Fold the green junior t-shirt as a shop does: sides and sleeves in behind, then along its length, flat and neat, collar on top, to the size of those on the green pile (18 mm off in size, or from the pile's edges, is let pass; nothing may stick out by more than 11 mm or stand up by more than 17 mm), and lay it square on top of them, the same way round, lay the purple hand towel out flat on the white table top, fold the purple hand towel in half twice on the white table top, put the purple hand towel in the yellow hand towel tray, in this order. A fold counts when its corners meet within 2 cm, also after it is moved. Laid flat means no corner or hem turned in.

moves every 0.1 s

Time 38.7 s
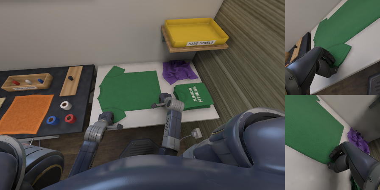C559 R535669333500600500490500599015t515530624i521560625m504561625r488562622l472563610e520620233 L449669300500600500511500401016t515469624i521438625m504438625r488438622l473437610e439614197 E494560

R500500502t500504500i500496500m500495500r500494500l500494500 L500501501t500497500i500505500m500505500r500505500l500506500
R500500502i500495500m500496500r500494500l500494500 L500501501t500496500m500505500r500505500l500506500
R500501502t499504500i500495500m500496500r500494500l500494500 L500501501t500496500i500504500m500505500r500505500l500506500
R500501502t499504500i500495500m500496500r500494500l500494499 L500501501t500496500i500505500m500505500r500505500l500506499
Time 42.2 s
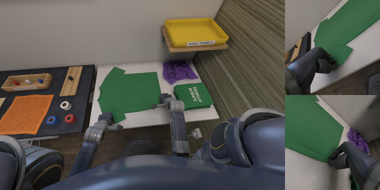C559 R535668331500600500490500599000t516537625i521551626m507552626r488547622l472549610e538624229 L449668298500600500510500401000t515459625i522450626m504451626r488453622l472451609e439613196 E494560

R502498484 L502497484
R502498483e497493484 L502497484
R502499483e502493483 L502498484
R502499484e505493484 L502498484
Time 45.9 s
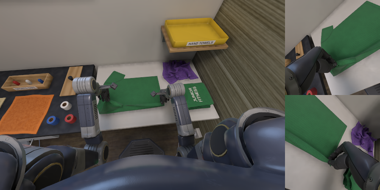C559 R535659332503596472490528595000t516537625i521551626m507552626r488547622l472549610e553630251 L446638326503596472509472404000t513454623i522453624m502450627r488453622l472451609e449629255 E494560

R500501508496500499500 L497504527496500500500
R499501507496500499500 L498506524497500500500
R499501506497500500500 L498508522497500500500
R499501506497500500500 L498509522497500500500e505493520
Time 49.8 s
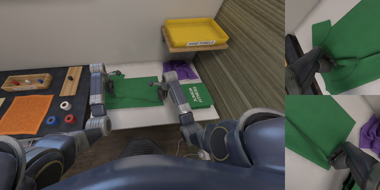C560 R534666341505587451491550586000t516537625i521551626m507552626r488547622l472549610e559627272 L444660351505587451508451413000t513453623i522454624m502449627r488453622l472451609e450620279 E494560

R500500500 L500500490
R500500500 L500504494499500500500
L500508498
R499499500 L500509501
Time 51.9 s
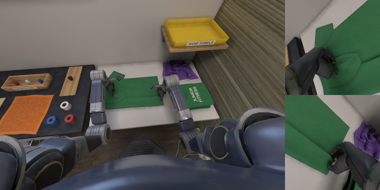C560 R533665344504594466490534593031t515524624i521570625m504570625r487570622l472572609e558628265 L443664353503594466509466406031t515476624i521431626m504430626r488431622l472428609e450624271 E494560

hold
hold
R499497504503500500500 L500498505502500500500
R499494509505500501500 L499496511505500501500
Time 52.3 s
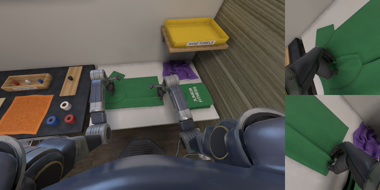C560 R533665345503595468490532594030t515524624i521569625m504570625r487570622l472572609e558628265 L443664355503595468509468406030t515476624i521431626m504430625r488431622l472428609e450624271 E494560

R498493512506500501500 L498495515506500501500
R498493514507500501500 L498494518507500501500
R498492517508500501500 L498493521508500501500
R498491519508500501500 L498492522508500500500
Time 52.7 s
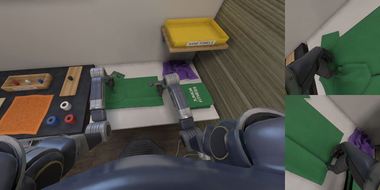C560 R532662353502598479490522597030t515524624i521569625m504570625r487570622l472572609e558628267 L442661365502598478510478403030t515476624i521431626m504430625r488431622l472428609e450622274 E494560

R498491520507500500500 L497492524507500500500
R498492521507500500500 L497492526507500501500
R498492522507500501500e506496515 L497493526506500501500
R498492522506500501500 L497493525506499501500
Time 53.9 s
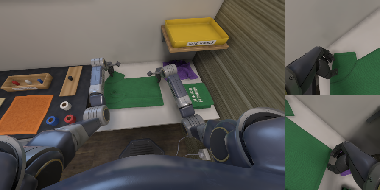C560 R530655377500600499489501599030t515524624i521569625m504570625r487570622l472572609e561623281 L439655392500600500510500401030t515476624i521431626m504430625r488431622l472428609e448613289 E494560

hold
hold
R500499499
B501500500
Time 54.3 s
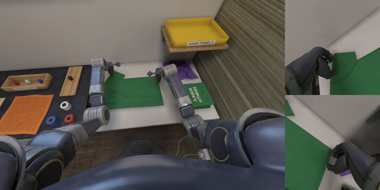C560 R530655377500600500489500599030t515524624i521569625m504570625r487570622l472572609e561623281 L439655392500600500510500401030t515476624i521431626m504430625r488431622l472428609e448613289 E494560

B508500500
B520500500
B529500499
R499502504500500500500 B531500499
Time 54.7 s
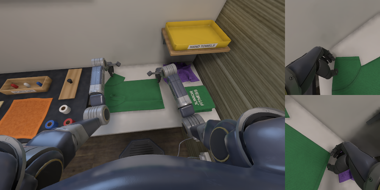C559 R530655378500600500489500599030t515524624i521569625m504570625r487570622l472572609e561623280 L439655393500600500510500401030t515476624i521431626m504430625r488431622l472428609e449612289 E494560

B525500500
B512500500
R501496492
hold
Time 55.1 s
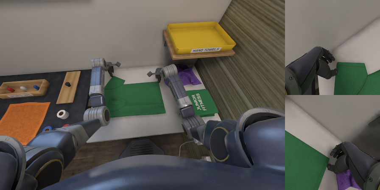C560 R530655376500600500489500599030t515524624i521569625m504570625r487570622l472572609e561624279 L439655391500600500510500401030t515476624i521431626m504430625r488431622l472428609e449613288 E494560

hold
hold
hold
hold
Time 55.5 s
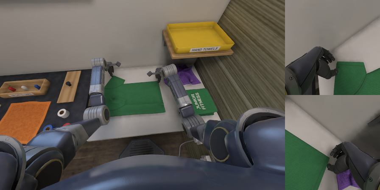C560 R530655377500600500489500599030t515524624i521569625m504570625r487570622l472572609e561623280 L439655392500600500510500401030t515476624i521431626m504430625r488431622l472428609e449613289 E494560

L500498498
hold
hold
R500503500 L500503499
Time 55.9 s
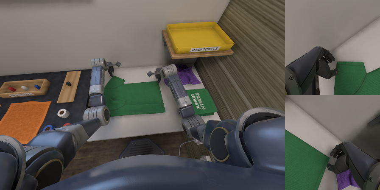C559 R530655377500600500489500599030t515524624i521569625m504570625r487570622l472572609e561624281 L439655392500600500510500401030t515476624i521431626m504430625r488431622l472428609e449613289 E494560

R500507501 L500507501
R500509501 L499509501
R499510500 L499509500
R499511500 L500511498
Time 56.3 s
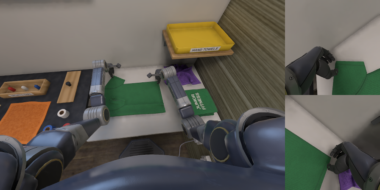C560 R530659377500600500489500599030t515524624i521569625m504570625r487570622l472572609e561624280 L439659393500600500510500401030t515476624i521431626m504430625r488431622l472428609e448613289 E494560

R500512500 L500512499
R500512501 L500513499
R500513501 L500512500
R500512501 L500511500
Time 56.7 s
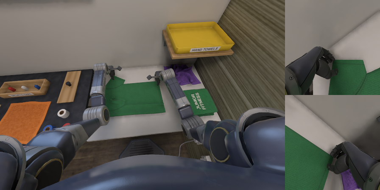C560 R530665378500600500489500599030t515524624i521569625m504570625r487570622l472572609e560624280 L439665393500600500510500401030t515476624i521431626m504430625r488431622l472428609e448613289 E494560

R500510500 L500510500
R500508500 L500508500
R500507500 L500507499
R500504499
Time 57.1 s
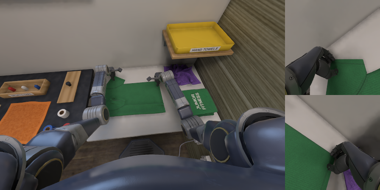C560 R530669379500600500489500599031t515524624i521569625m504570625r487570622l472572609e560624280 L439668394500600500510500401030t515476624i521431626m504431625r488431622l472428609e448612290 E494560

R500501499 L500502498
hold
Rm501500500
hold
Rt500504500i500497500m500496500r500495500l500496500 Lt500496500i500505500m500504500r500505500l500504500
R500501498i500496500l500495500 L500502497t500495500i500506500m500505500r500506500l500505500
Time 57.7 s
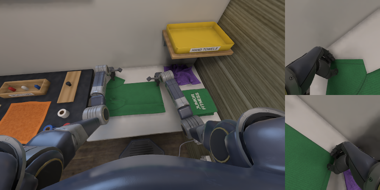C559 R530669379500600500489500599028t515525624i521568625m504568625r487568622l472570609e560624280 L439668394500600501510501401027t515475624i521433626m504432625r488433622l472430609e448612290 E494560

R500501497t500505500i500496500m500495500r500494500l500495500 L500502496i500506500m500505500r500506500l500505500
R501501496t500504500i500496500m500495500r500494500l500495500 L501502495t500495500i500506500m500505500r500506500l500505500
R501501496t500504500i500496500m500495500r500494500l500495500 L501502495t500495500i500506500m500505500r500506500l500505500
R500501496t500504500i500496500m500495500r500494500l500496500 L501502495i500506500m500505500r500506499l500505500
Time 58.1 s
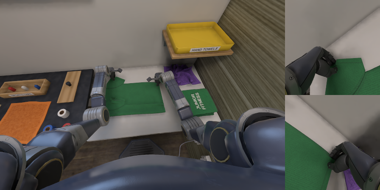C559 R530669378500600500489500599017t515530624i521563625m504562625r487560622l472563609e560624279 L439668393500600501510501401015t515469625i521440626m504439625r488441622l472436609e448613289 E494560

R500501496t500504500i500496500m500495500r500494500l500496500 L500502495t500495500i500506500m500505500r500506499l500505500
R501501496t500504500i500496500m500495500r500494500l500496500 L500502495t500495500i500506500m500505500r500506500l500505500
R501501496t500504500i500496500m500495500r500494500l500496500 L501502495t500495500i500507500m500505500l500505500
R500501496t500504500i500495500m500495500r500494500l500495500 L501502495t499494500i500507499m500505500r500505500l500505500
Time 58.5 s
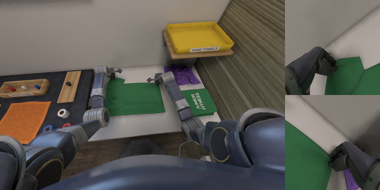C560 R530669377500600500489500599007t515535624i521558625m504556625r487553622l472559609e560625278 L439668391500600501510501401003t515464625i521447626m504445625r488447622l472442609e448614288 E494560

R500501496t500504500i500495500m500495500r500494500l500495500 Lt499494500i500507498m500505500r500506500l501505500
Rt500504500i500495500m500495500r500495499l501495500 L500502497t500494500m500505500l501505500
Rt500505500i500495500m500495500l501495500 L500502497t500492500m500505500l500505500
Rt500505500i500494500m500494500l500495500 Lt500495499i500502500m500501500l500505500
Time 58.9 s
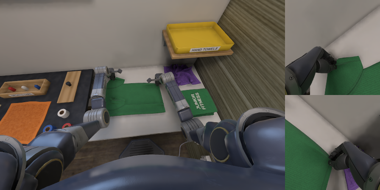C559 R530668376500600500489500599001t515537625i521554626m504551626r487547621l472552609e560625277 L439668391500600501510501401000t515461626i521448626m504450626r488452622l472449609e448615287 E494560

Rt500507500i500493499l500496500 Lt502479491i499512495m500505497
Rt501511497m501496498 Lt504460481i497523489m501512494r500501500
Rt503530488i498484494m501491495 Lt507449471i496528485m501515492
Rt506544475i497475488m502486492
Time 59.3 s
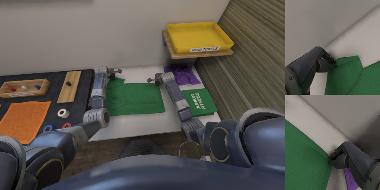C559 R530668377500600500489500599000t515537626i520551626m504551626r487547621l472549609e560625277 L439668391500600500510500401000t515458625i522448626m506449626r488453622l472451609e448615287 E494560

Rt507548470i497472485m502484491
Lt507453471i495530484
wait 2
Rt506546471
hold
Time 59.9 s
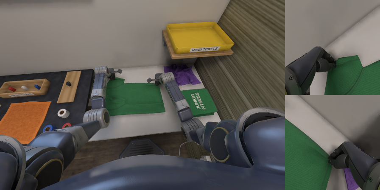C559 R530668376500600500489500599000t516540625i521552626m503547625r487547621l472549609e560625277 L439668391500600501510501401000t515457625i522448626m504451626r488453622l472451609e448615287 E494560

hold
hold
hold
hold
R500498498501500500500 L500490497501500500500
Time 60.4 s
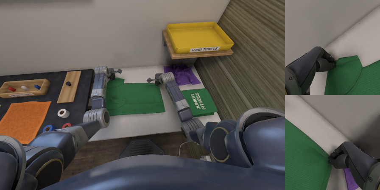C560 R530668376500600500489500599000t516540625i521552626m503547625r487547621l472549609e560625277 L439668391500600501510501401000t514455625i523448626m505456623r488453622l472451609e448615287 E494560

R501494497503500501500 L501479495503500501500
R501491496504500501500 L501474493504500501500
R501491495505500500500 L501475491504500500500
R501492495505500500500 L501476489504500500500
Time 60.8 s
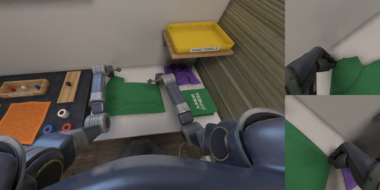C560 R530665375500600507489493599000t516540625i522552626m503547625r487547621l472549609e559626273 L439657388499600507510507401000t514455625i523448626m505456623r488453622l472451609e449618282 E494560

R500493494504500501500 L501477487504500500500
R500493493504500501500 L502478485504500500500
R501493492504500500500 L502479482504500501500
R502494491504500500500 L502481480503500501500
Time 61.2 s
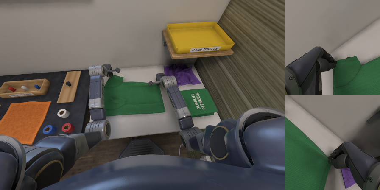C560 R530662372499599513489487599000t516540625i522552626m503547625r487547621l472549609e558628267 L440648381498599513510513401000t514455625i523448626m505456623r488453622l472451609e449622275 E494560

R501495490504500500500 L502482479503500500500
R501495490504500500500 L503484478504500500500
R501495490504500501500 L503486476504500500500
R501495489504500501500 L503488475504500500500
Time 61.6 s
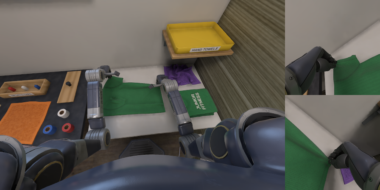C560 R531660368498598519490481598000t516540625i522552626m503547625r487547621l472549609e556629260 L441641372498598519510519402000t514455625i523448626m505456623r488453622l472451609e450626266 E494560

R501496488504500500500 L502490474504500500500
R501497488504500500500 L502493473503500501500
R502497489504500501500 L503495473503500501500
R502498489504500501500 L503497473504500500500
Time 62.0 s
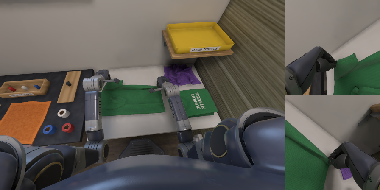C560 R531659364497597525490475596000t516540625i522552626m503547625r487547621l472549609e553630252 L443638360497597524510525404000t514455625i523448626m505456623r488453622l472451609e449629254 E494560

R501499488504500500500 L503499473504500500500
R501500488504500500500 L503501474504500500500
R501500489504500500500 L503503474504500500500
R501500489504500500500 L503506475504500500500
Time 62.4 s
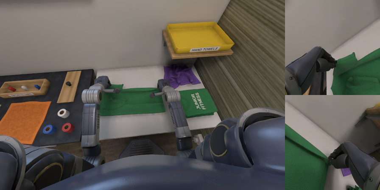C559 R532659360497595530490470595000t516540625i522552626m503547625r487547621l472549609e550629244 L444639349497595531510531405000t514455625i523448626m505456623r488453622l472451609e447630239 E494560

R502501489504500501500 L503509476504500501500
R502502490504500501500 L503511477503500501500
R501503490504500500500 L503512478503501500500
R501503491504500500500 L502515480504500500500
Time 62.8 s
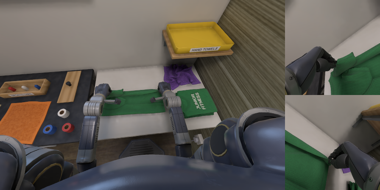C559 R532660356496593536490464593000t516540625i522552626m503547625r487547621l472549609e547628237 L445644340496593536509536407000t514455625i523448626m505456623r488453622l472451609e445627224 E494560

R501504492504500501500 L501517482504500500500
R500504493504500501500 L501518484504500500500
R501505494504500500500 L502519486504500500500
R501506494504500500500 L502521489504500501500
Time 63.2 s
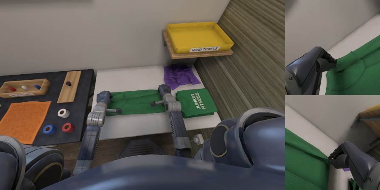C559 R533662354496591542490458590000t515540625i522552626m503547625r487547621l472549609e545626232 L446653334496591541509542410000t514455625i523448626m505456623r488453622l472451609e443623212 E494560

R501506495504500500500 L501521491504500501500
R500506496504500501500 L501522493504500500500
R501506498504500501500 L501522495504500500500
L501514497
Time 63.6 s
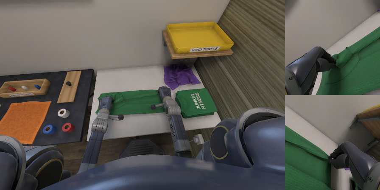C559 R533665353495588547491453588000t515540625i522552626m503547625r487547621l472549609e545625229 L446662332495589546509547412000t514455625i523448626m505456623r488453622l472451609e446621208 E494560

hold
hold
hold
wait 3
R500500498499500500500 L500500497499500500500
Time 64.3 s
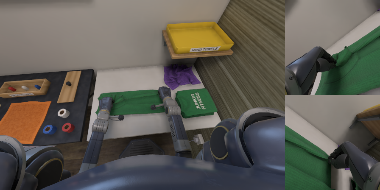C559 R533665353495588546491453588000t515540625i522552626m503547625r487547621l472549609e545625229 L446662332495589546509546412000t514455625i523448626m505456623r488453622l472451609e447621208 E494560

R500501497498500500500 L500501495498500500500
R500501497497500499500 L501502493497500500500
R501501497496500499500 L501503493497500499500
R501501498497501500500 L501503493497500499500
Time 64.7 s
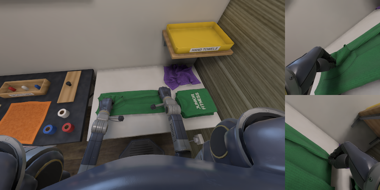C559 R533665351496591542490458590000t515540625i522552626m503547625r487547621l472549609e544625229 L446664329496590542509543410000t514455625i523448626m505456623r488453622l472451609e446620206 E494560

R500501498498500500500 L501502494497500500500
hold
R500499499499500500500
hold
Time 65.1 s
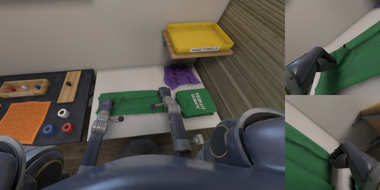C559 R533666351496592540490460591000t515541625i522552626m503547625r487547621l472549609e544625230 L446664328496591540509541409000t514455625i523448626m505456623r488453622l472451609e445620206 E494560

hold
R500500499
hold
Rt506543474i497474486m503489493r500501501l500501500 Lt507459475i495527486m500507496r500498500l500499500
R501499498498500500500t503524488i498489495m501501498r499510502l498508501 L500499498498500500500t504479489i498509496m499494500r499491500l497491502
R501499498496500500500t500494498i499511499m500519501r498524502l498520502 L500499497496500500500t501510499i499488500m499479502r499479502l498478501
R500499498495500499500t500478500i500520499m500523501r499524500l500525500 L500499497494500499500t500527500i498479499m499471503r500471501l500476500
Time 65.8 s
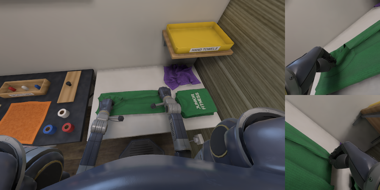C559 R533666351496593537491462592000t515542623i521556626m503553625r486557623l470557610e544626230 L446664327496593538509538408000t515452623i523444627m505450623r487444622l470442611e444620206 E494560

R500499498494500499500t500473501i500521500m501520500r501515499 L501499497493500499500t500533501i498479499m499476503r501480500e491502505
R500499497493500499500t500479501i500516499m502514499r502508498 L501499497493500499500t500524501i498486499m500487500r501491498l501490499
R500499497492500499500t500493500i500505499m501507499l501504499 L500499497493500499500t500508500i499495499l501495499
R500498497492500500500 L500499496492500499500i500500499
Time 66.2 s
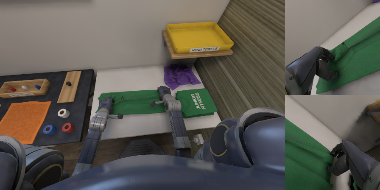C559 R533666349497596527490473596043t515517624i521576625m504575625r487574621l472576609e545627233 L446664326498596527510528404043t515483624i521424625m504426625r488425622l472423609e441622209 E494560

R501498497492500499500i500499500 L501499496492500500500i500501500r500499500
R501499497492500499500t500501500l500501500 L501499496492500500500t500499500
R501499497492500499500 L501499496492500499500
R500499497493500500500 L501499497493500499500
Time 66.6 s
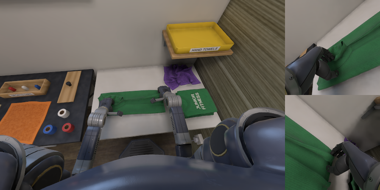C559 R533666348499599515490485598042t515518624i521575625m504576625r488575621l472578609e547628238 L447664324499599515510515402042t515482624i521425625m504425625r488424622l472422609e441623213 E494560

R500499497494500500500 L500499497494500499500
R500498498495500499500 L500499497495500500500
R500498498496500499500 L501499497496500500500
hold
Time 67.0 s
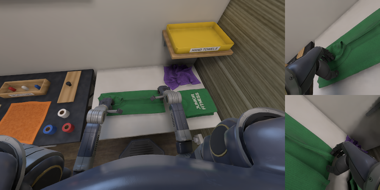C559 R533665347500600507490493599042t515518624i521575625m504576625r488575621l472578609e549629241 L447664323499600507510507401042t515482624i521425625m504425625r488424622l472422609e442625216 E494560

L500499499
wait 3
R500500499
hold
hold
R500500499499500500500 L500500499499500500500
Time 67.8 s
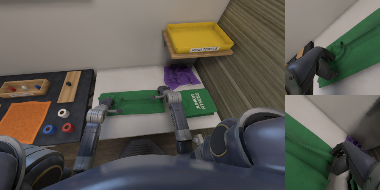C559 R533665347500600507490493599042t515518624i521575625m504576625r488575621l472578609e549629241 L447664323499600507510507401042t515482624i521425625m504425625r488424622l472422609e442625216 E494560

R500500499497500500500 L501500498497500499500
R500500498495500500500 L501501497495500499500
R499500497493500499500 L501501496494500500500
R499499496493500499500 L501501494493500500500
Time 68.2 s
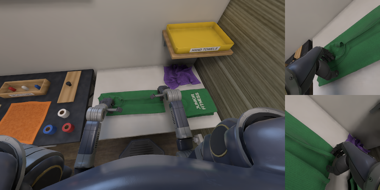C559 R533666346500600499490501599042t515518624i521575625m504576625r488575621l472578609e550629245 L447664321500600500510500401042t515482624i521425625m504425625r488424622l472422609e443626219 E494560

R500499493493500499500 L502500492492500499500
R500500491492499499500 L502500490492500499500
R501500489491499499500 L501500487492500499500
R502500484492500499500 L502500483492500499500
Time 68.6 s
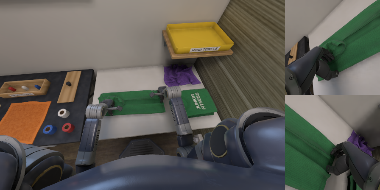C559 R533666342502599487489513599042t515518624i521575625m504576625r488575621l472578609e552629249 L448665317501599488510488401042t515482624i521425625m504425625r488424622l472422609e443626221 E494560

R502499479493500500500 L502499479493500499500
R502497480496500500500 L502498479
R502495485 L502497483
R502490489502500500500 L502492487501500500500
